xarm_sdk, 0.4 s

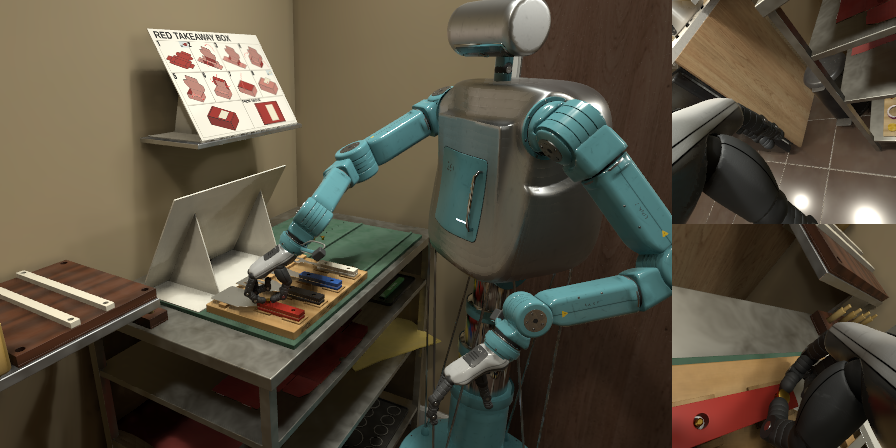R 587 17 908, 1 -2 -100, 100 -8 1, 2, tips 18 34 106, 18 57 107, 7 45 64. L 270 330 804, 0 0 -100, -100 0 0, 96, tips 15 12 123, 21 -106 124, 4 -106 125. Base. Camera 699 999 1432, -25 -91 -32, -96 26 0
right.set_servo_cartesian([587.2, 16.7, 907.9, 179.4, 1.3, 85.3])
right.set_gripper_position(20)
right.move_thumb(18.1, 33.7, 106.3)
right.move_index(18.5, 57.2, 107.4)
right.move_middle(6.7, 44.6, 64.2)
left.set_servo_cartesian([269.7, 330.2, 804.4, 180.0, 0.0, -90.0])
left.set_gripper_position(850)
left.move_thumb(15.2, 12.0, 123.1)
left.move_index(21.2, -105.6, 124.2)
left.move_middle(4.1, -106.2, 125.3)
base.move(0.0, 0.0, 0.0)

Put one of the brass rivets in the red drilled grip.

right.set_servo_cartesian([587.3, 16.5, 907.9, 179.3, 1.4, 85.3])
right.set_gripper_position(26)
right.move_thumb(18.1, 32.7, 106.3)
right.move_index(18.4, 58.4, 107.4)
right.move_middle(6.7, 44.6, 64.1)
left.set_servo_cartesian([269.7, 330.1, 804.4, 180.0, 0.0, -90.0])
